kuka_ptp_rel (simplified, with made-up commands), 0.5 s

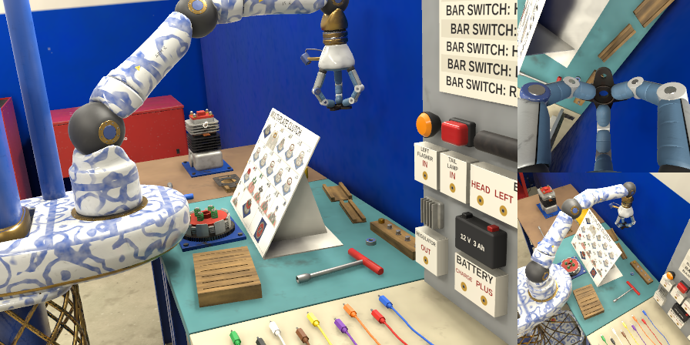R joints -27 48 -40 55 28 86 -9, 636 89 1096, 0 -1 -100, 100 7 0, 23, tips 0 -19 132, 16 9 133, -17 10 132. Torso joints 575. Base. Camera 68 -1219 1355, 25 93 -28, 96 -28 -9

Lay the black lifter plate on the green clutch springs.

PTP_REL {A1 -17.15, A2 -17.60, A3 -5.66, A4 28.91, A5 -6.33, A6 -9.97, A7 -1.85}
GRIP(8.0)
SET_torso({t1 1.4})
